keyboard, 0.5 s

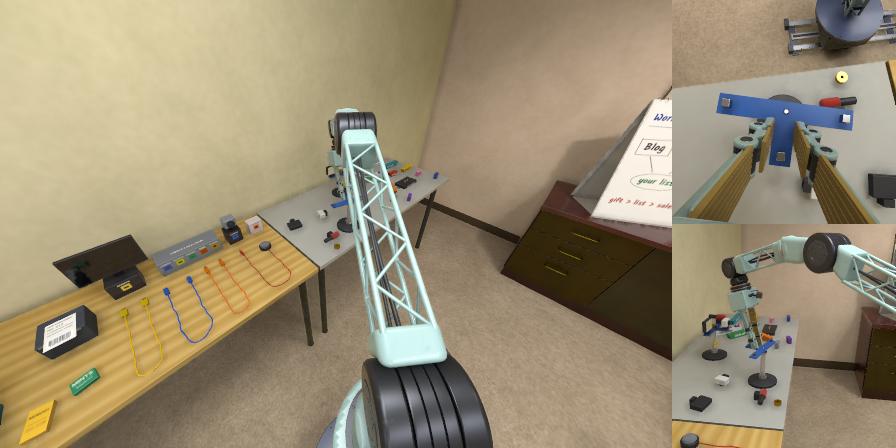R 57 619 1072, 14 95 -27, -89 0 -46, 31. Camera 812, 0 61 79, 100 0 0

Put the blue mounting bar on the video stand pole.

> f10 z19
